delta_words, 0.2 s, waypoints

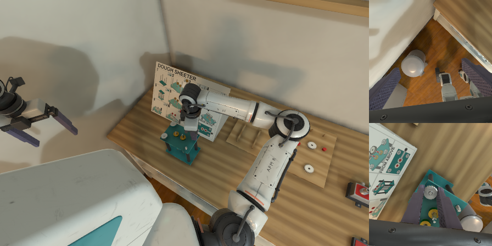R -27 716 403, 0 100 0, -14 0 -99, 26. L -523 542 322, 0 100 0, 95 0 30, 128. Base. Camera 890, -8 84 54, 100 10 0

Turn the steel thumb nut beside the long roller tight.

R right 0 tipaway 0 open 15 L right 0 B500500500
